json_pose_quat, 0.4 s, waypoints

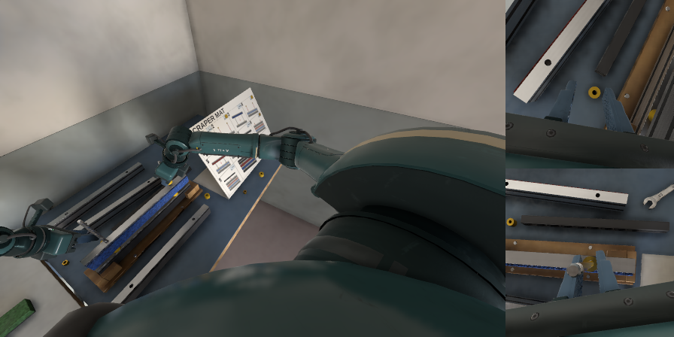R 591 -108 136, 41 28 -86, 57 -82 0, 20. L 606 158 66, 29 -42 -86, -82 -58 0, 38. Base. Camera 90 -54 605, 53 -46 -71, -66 -75 0
{"right": {"position": [0.591, -0.108, 0.136], "rotation": [0.077, -0.922, -0.288, -0.249], "gripper": 0.020}, "left": {"position": [0.606, 0.158, 0.066], "rotation": [0.122, 0.856, -0.444, 0.235], "gripper": 0.038}, "base": [0.000, 0.000, 0.000]}

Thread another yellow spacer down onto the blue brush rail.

{"right": {"position": [0.590, -0.108, 0.122], "rotation": [0.076, -0.923, -0.284, -0.249], "gripper": 0.032}}
